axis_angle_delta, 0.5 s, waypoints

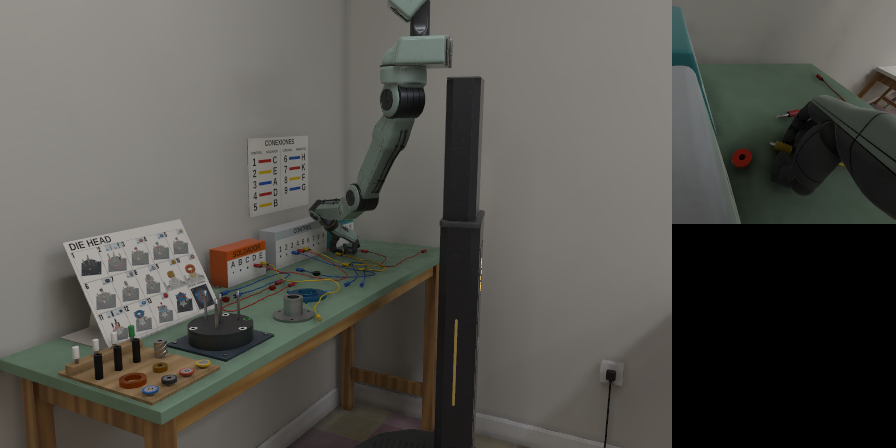R 416 -539 -1, 15 -31 -94, -89 -45 0, 10, tips 22 36 129, 23 76 130, 8 53 90, -13 48 79. Base. Camera -264 1932 586, 27 -95 -18, -96 -28 0

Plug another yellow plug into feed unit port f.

position: 0.0 0.0 0.0; gripper: 0.0; thumb: 0.1 0.5 0.0; index: 0.2 -1.0 0.0; middle: 0.0 0.0 0.0; ring: 0.0 0.0 0.0
base: 0.0 0.0 0.0
